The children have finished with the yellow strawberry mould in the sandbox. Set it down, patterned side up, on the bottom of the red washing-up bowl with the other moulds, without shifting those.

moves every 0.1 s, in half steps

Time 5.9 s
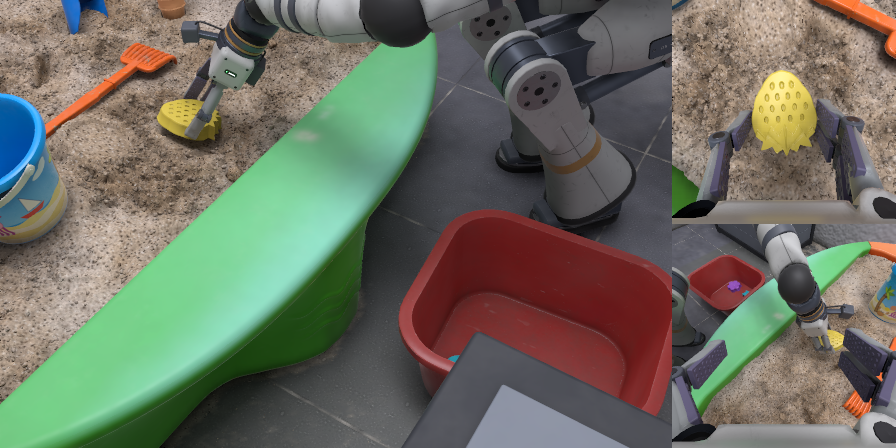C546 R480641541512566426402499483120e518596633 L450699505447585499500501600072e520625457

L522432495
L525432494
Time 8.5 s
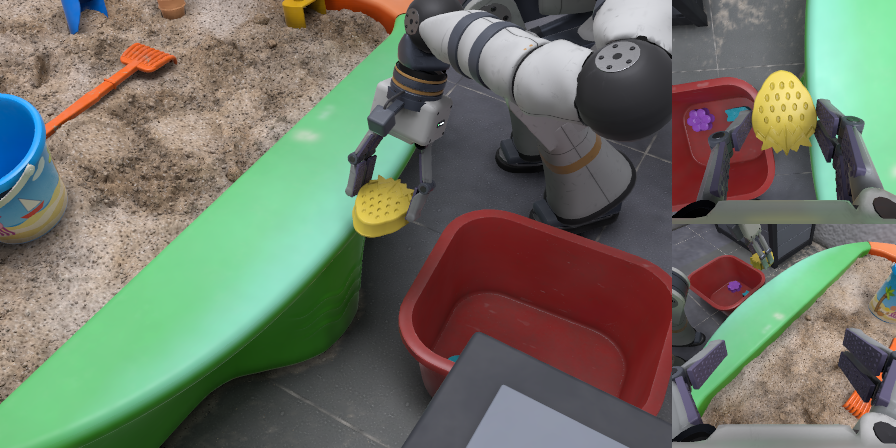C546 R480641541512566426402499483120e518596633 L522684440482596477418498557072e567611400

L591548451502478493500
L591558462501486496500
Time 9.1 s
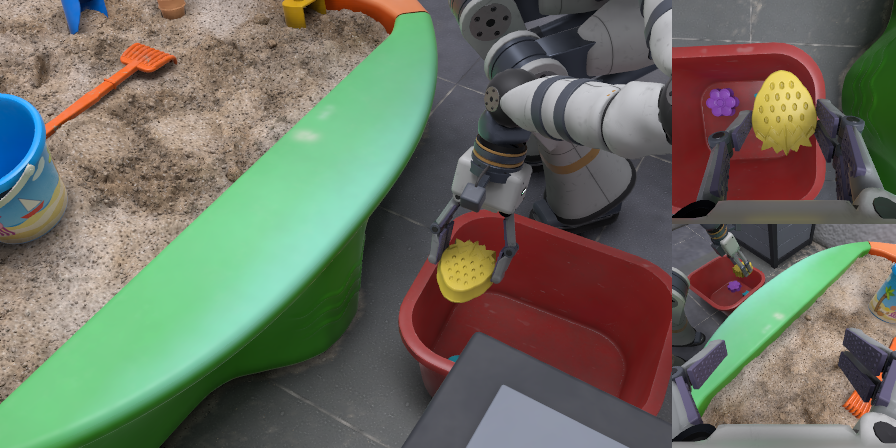C546 R480641541512566426402499483120e518596633 L549705432487596476413500550072e586613397

L574582507
L573584510
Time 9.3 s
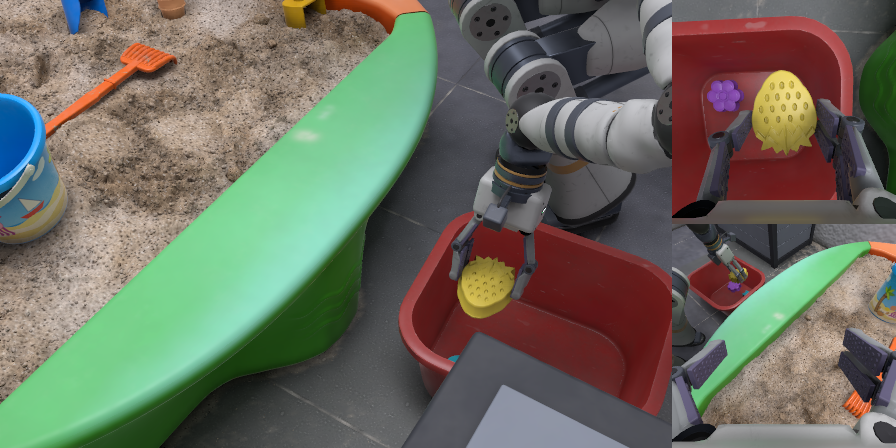C546 R480641541512566426402499483120e518596633 L557715433487596476413501550072e586616398

L568584514
L566586514
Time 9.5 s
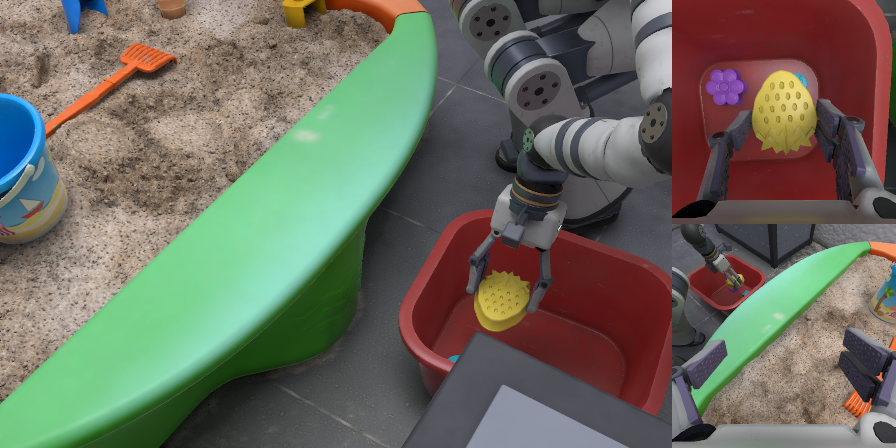C546 R480641541512566426402499483120e518596633 L564724435487596476413501550072e585622399

L564586515e497560524
L559584514
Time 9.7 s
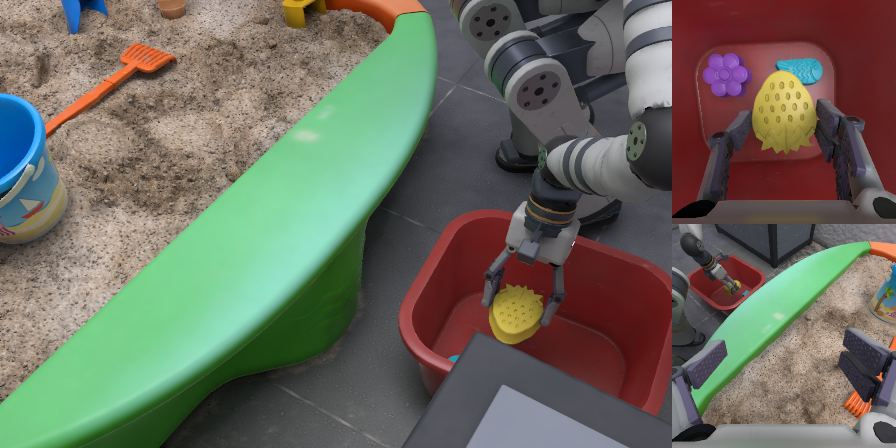C546 R480641541512566426402499483120e518596633 L571734436487596476413501550072e584628402

L551576513
L539562508
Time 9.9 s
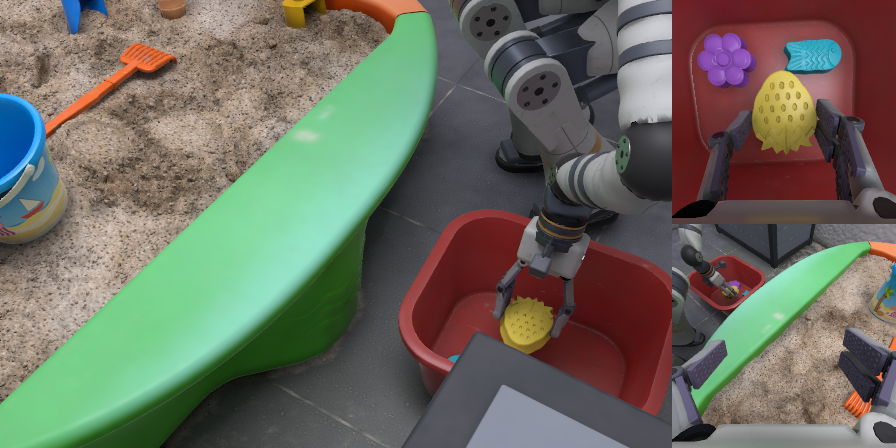C546 R480641541512566426402499483120e518596633 L576742437487596476413500550072e584635405

L527548504
L516536503
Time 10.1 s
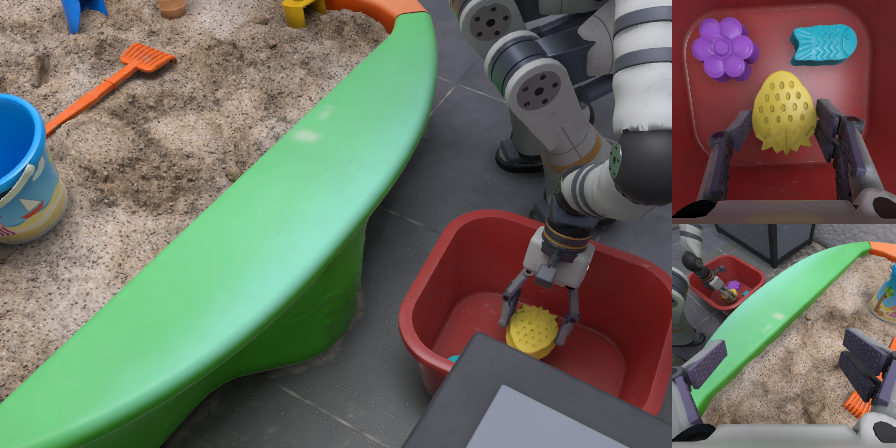C546 R480641541512566426402499483120e518596633 L578746438487596476413500550072e584639408

L507518502
hold
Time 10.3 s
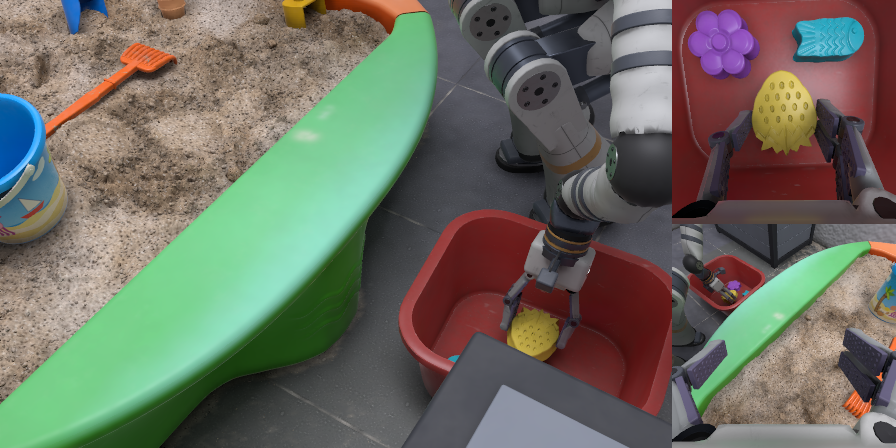C546 R480641541512566426402499483120e518596633 L579748438487596476413501550072e583641409

hold
L499500498
L499504498
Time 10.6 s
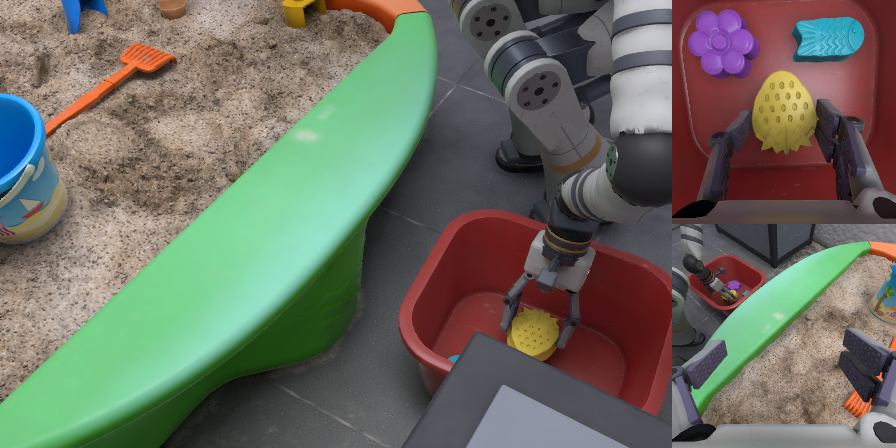C546 R480641541512566426402499483120e518596633 L579748438487596476413501550072e583641409

L499510498
L500512500
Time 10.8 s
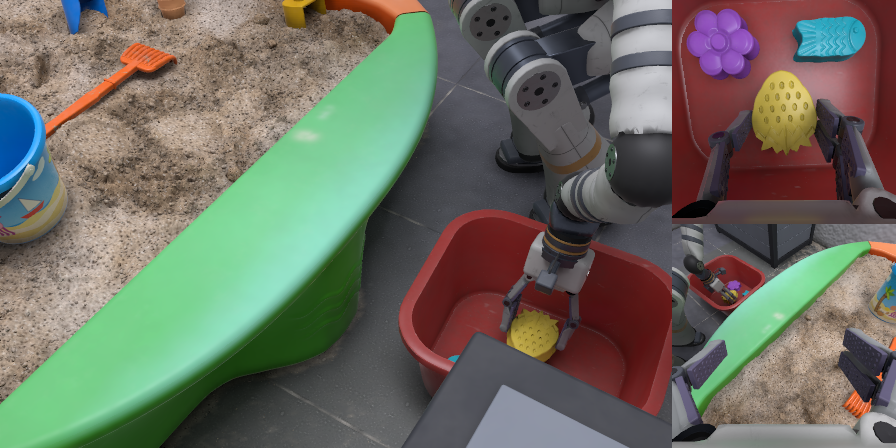C546 R480641541512566426402499483120e518596633 L579749438487596476413501550072e583641409

L500510500
L500510500
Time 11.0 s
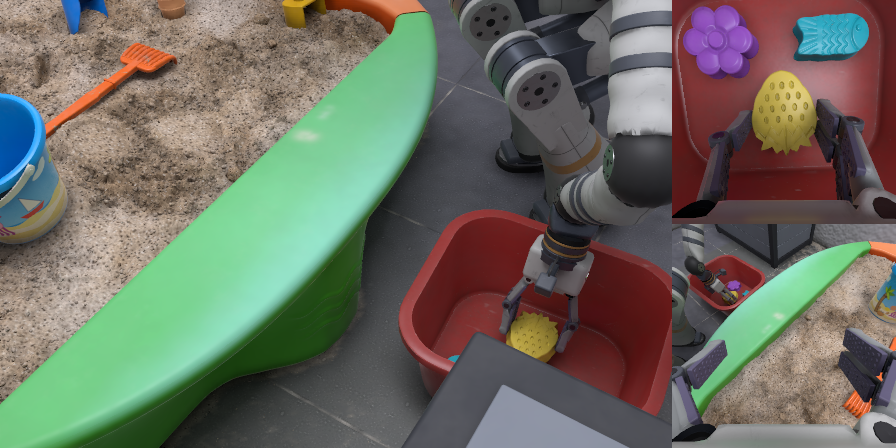C546 R480641541512566426402499483120e518596633 L579750438487596476413501550072e583642410

L499512498
L500510500
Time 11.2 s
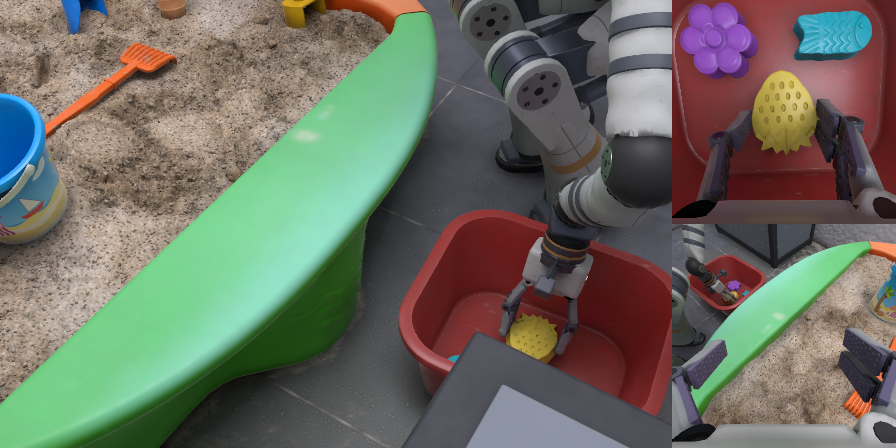C546 R480641541512566426402499483120e518596633 L579752438487596476413501550072e583643411

L500510500
L500510500
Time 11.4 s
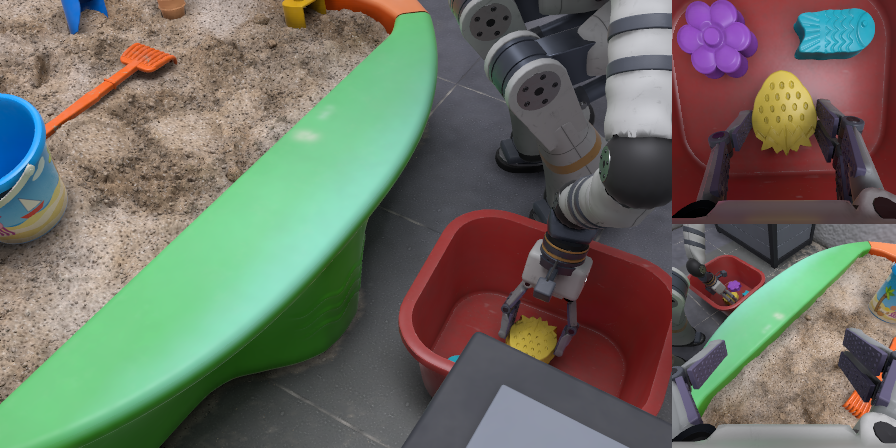C546 R480641541512566426402499483120e518596633 L579753437487596476413501550072e583643411

L500512500
L500512500
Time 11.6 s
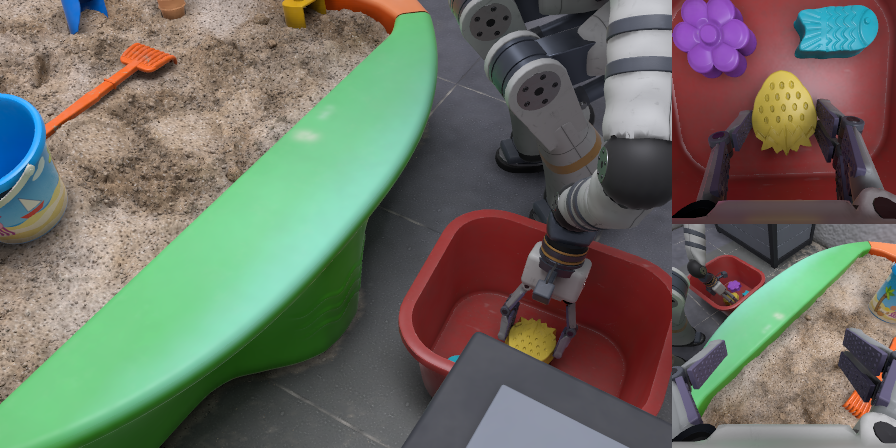C546 R480641541512566426402499483120e518596633 L579754437487596476413501550072e582644412

L500510500
L500510500
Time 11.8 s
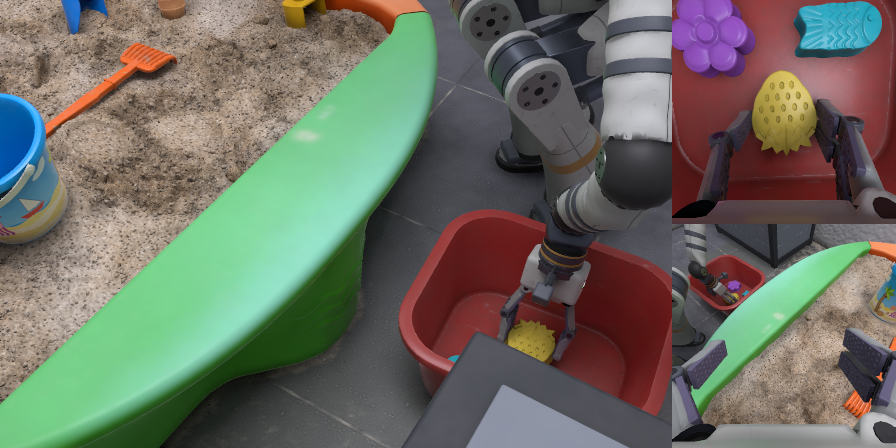C546 R480641541512566426402499483120e518596633 L579755437487596476413501550072e582645412

L500510500
L501512502
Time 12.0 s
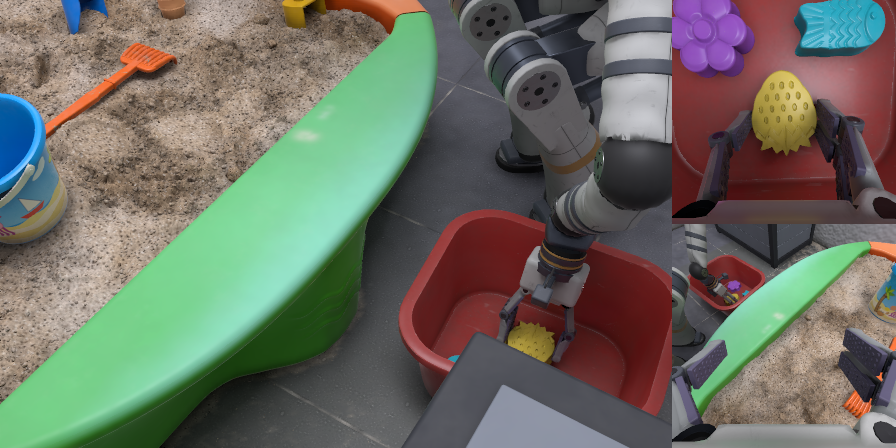C546 R480641541512566426402499483120e518596633 L579756437487596476413501550072e582645413

L500500500
L500498500500500500497
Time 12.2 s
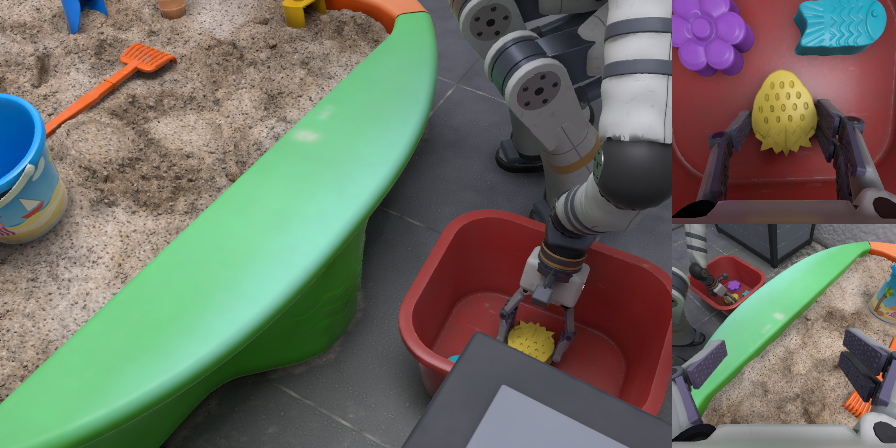C546 R480641541512566426402499483120e518596633 L579756438487596476413500550072e582646413

L499498498
hold
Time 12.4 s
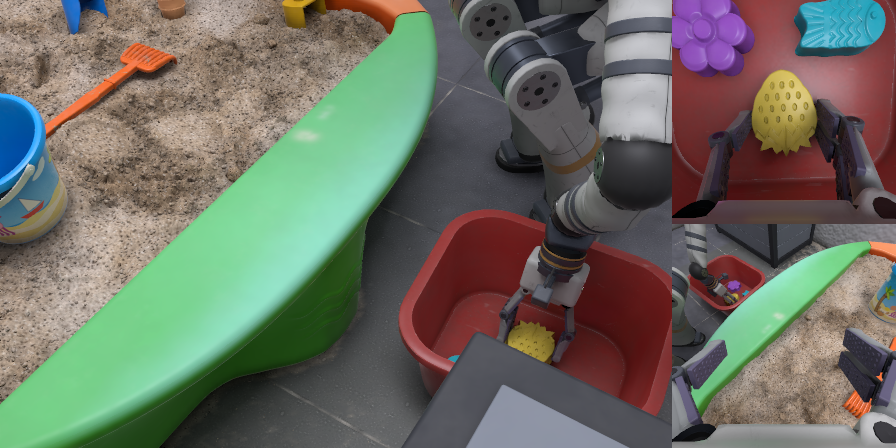C546 R480641541512566426402499483120e518596633 L579756438487596476413501550072e582645413

hold
hold
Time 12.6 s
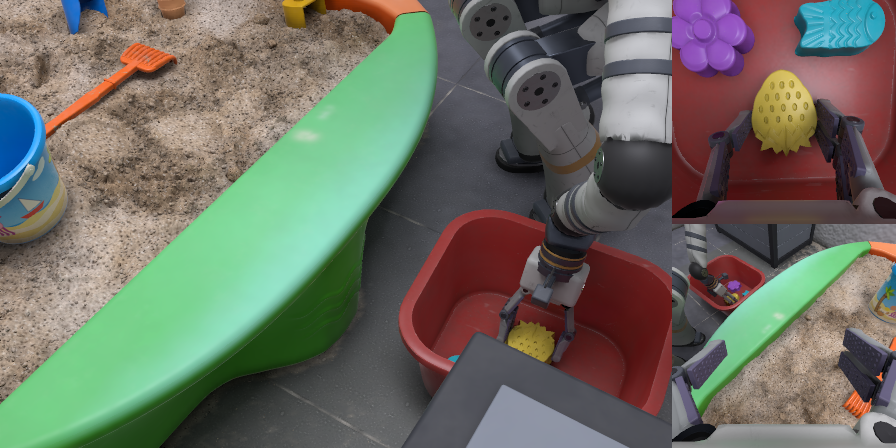C546 R480641541512566426402499483120e518596633 L579756438487596476413501550071e582645413

L500500500500500500521
hold
hold
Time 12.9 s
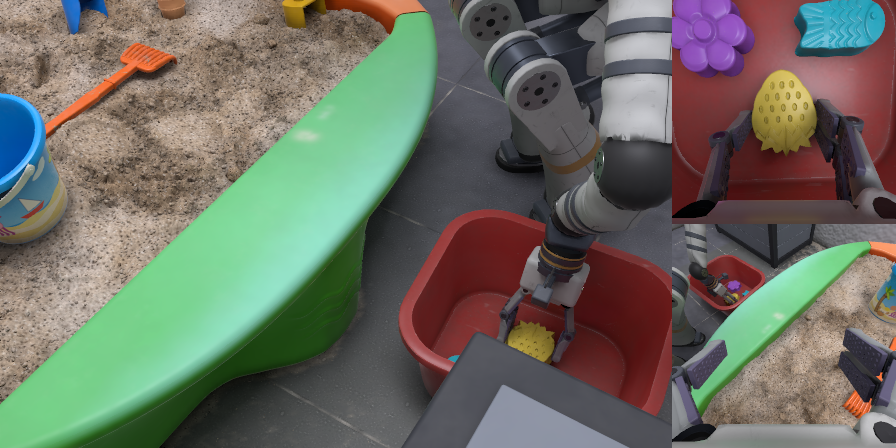C546 R480641541512566426402499483120e518596633 L579756437487596476413501550071e582645413

hold
hold
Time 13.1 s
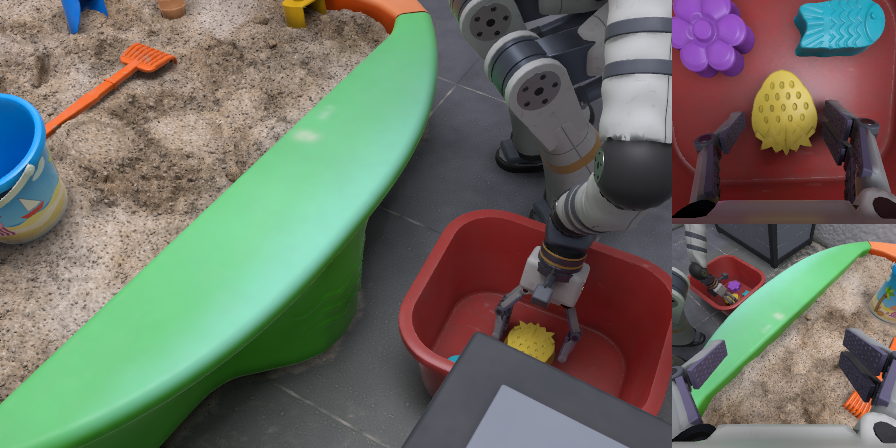C546 R480641541512566426402499483120e518596633 L579756437487596476413501550093e582645413

hold
L500494500
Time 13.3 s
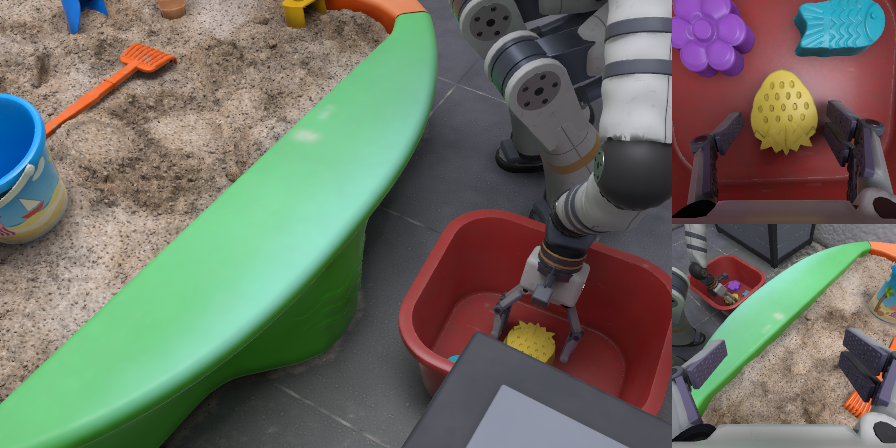C546 R480641541512566426402499483120e518596633 L579756438487596476413501550093e582645413

L500480500
L500462500
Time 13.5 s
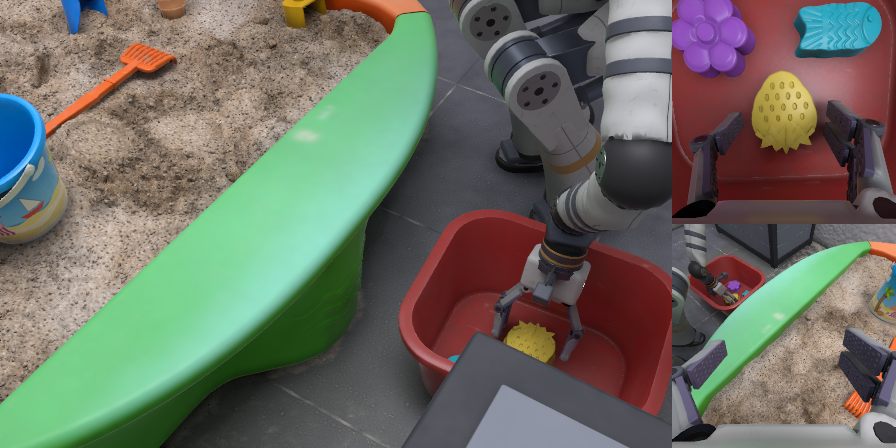C546 R480641541512566426402499483120e518596633 L579754438487596476413500550093e582644412

L500440500
L500422500
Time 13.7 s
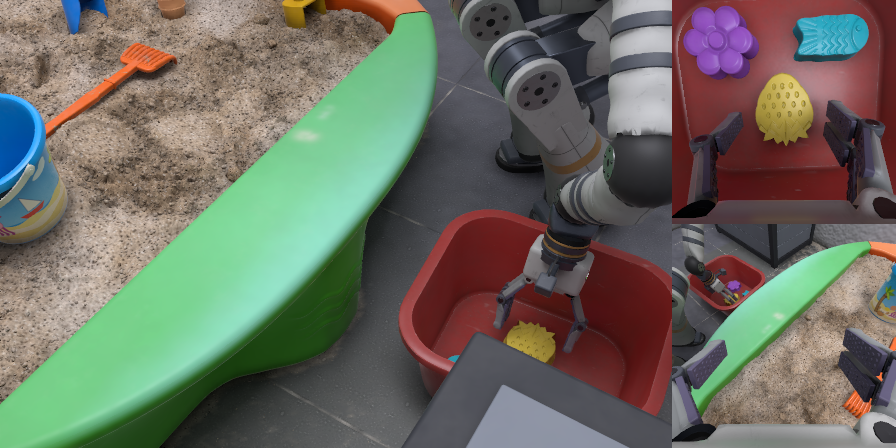C546 R480641541512566426402499483120e518596633 L579748438487596476413501550093e583640409

L499410498
L499400498
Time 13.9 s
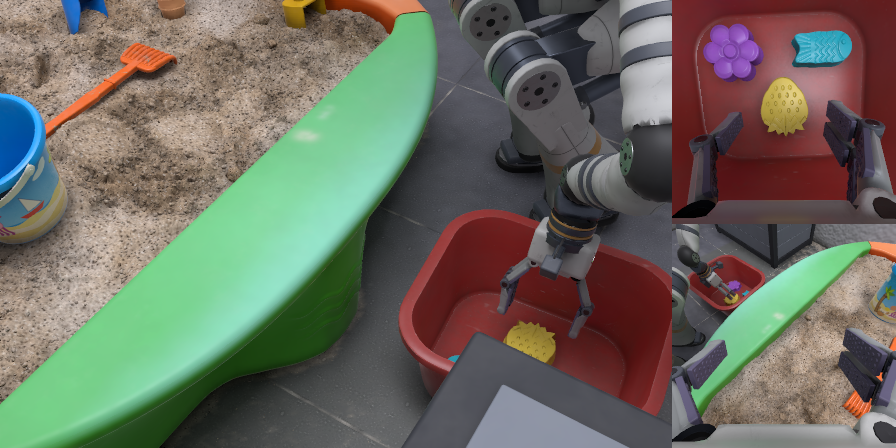C546 R480641541512566426402499483120e518596633 L579738438487596476413501550093e586634405

L499398498500500500500
L499404498
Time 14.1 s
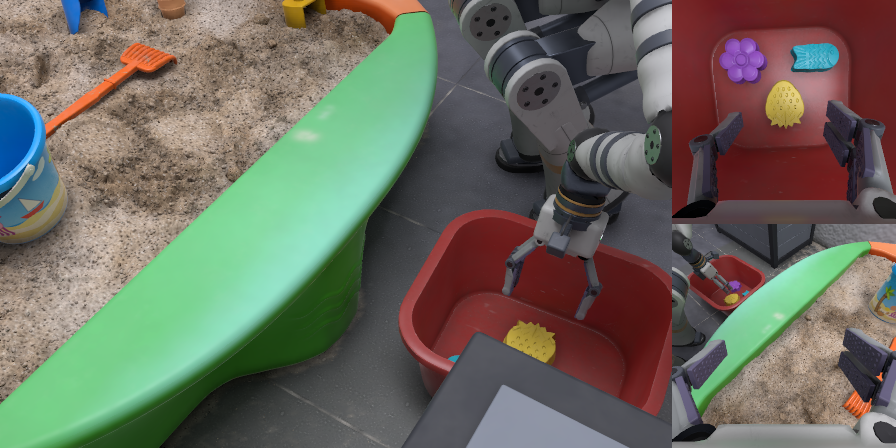C546 R480641541512566426402499482120e518596633 L579727437487596476413501550093e589626401

L499416498
L500428500
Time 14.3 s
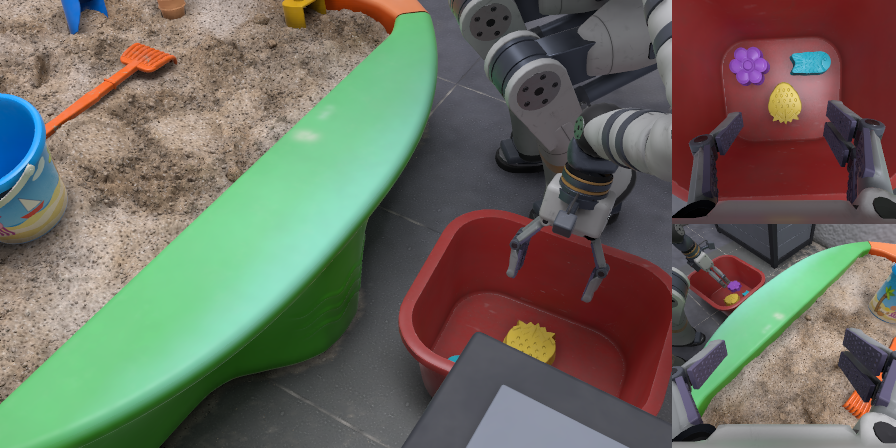C546 R480641541512566426402499482120e518596633 L579718437487596476413500550093e593620399

L500444500
L499460498
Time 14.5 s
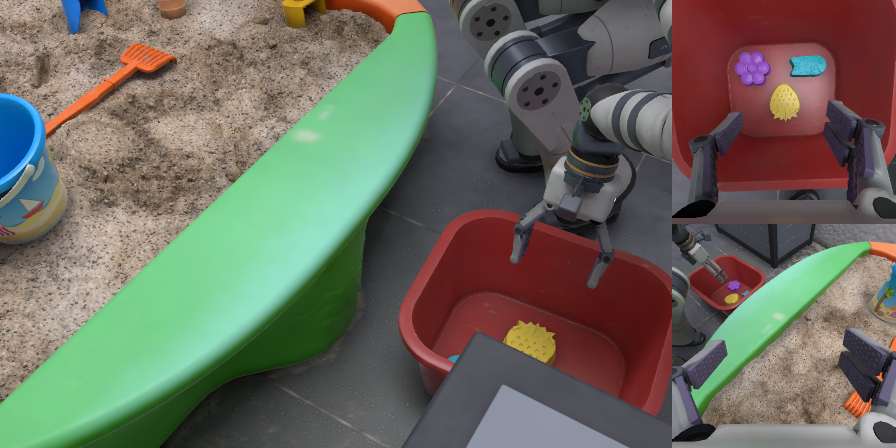C546 R480641541512566426402499482120e518596633 L579711438487596476413500550093e596615398

L499480498
hold
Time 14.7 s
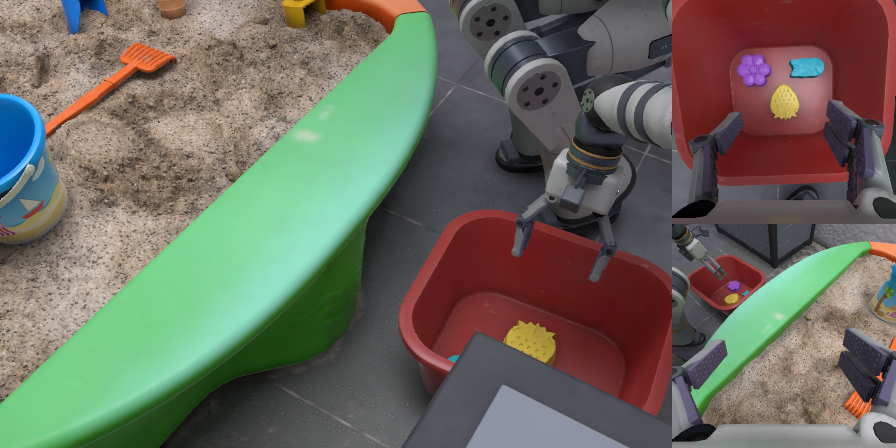C546 R480641541512566426402499483120e518596633 L579708437487596476413501550093e597613398

hold
hold
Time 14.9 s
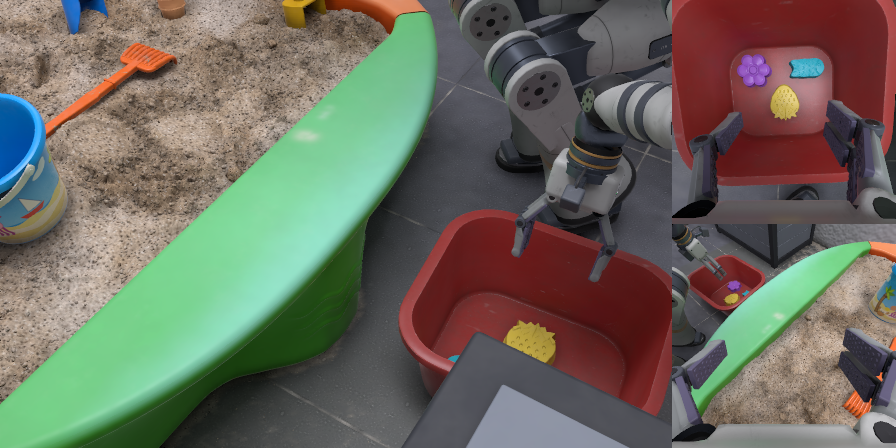C546 R480641541512566426402499483120e518596633 L579709437487596476413501550093e597613398

hold
hold
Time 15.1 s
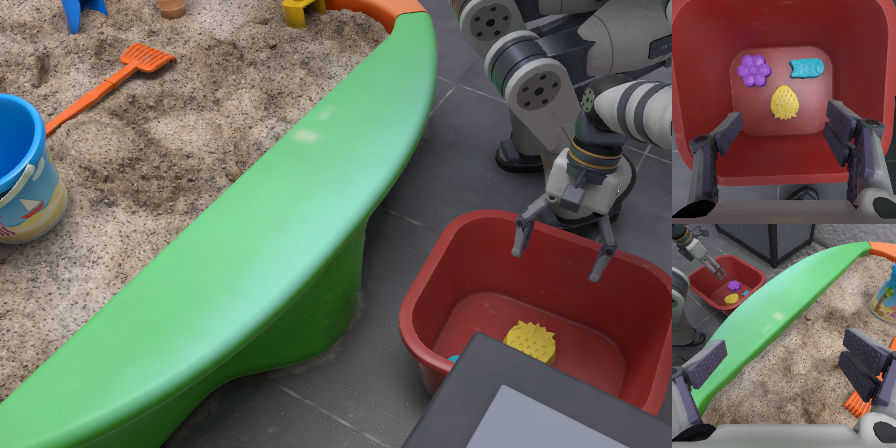C546 R480641541512566426402499483120e518596633 L579709437487596476413501550093e597613398

hold
hold
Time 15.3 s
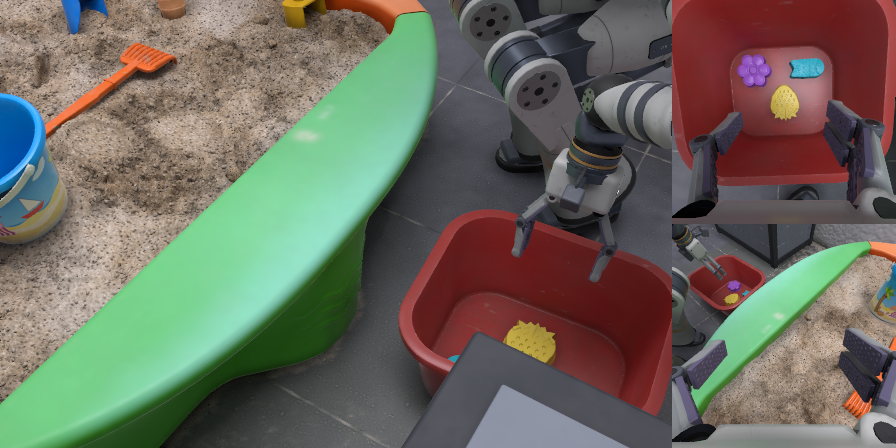C546 R480641541512566426402499483120e518596633 L579709437487596476413501550093e597613398

hold
hold
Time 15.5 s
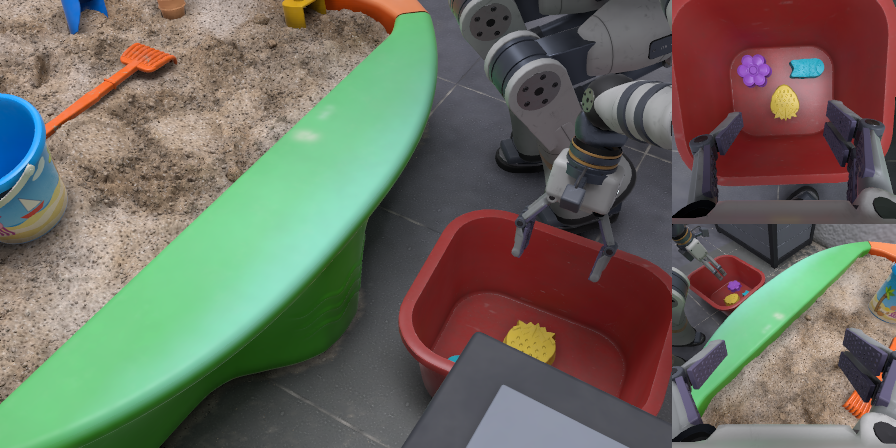C546 R480641541512566426402499483120e518596633 L579709437487596476413501550093e597613398

done
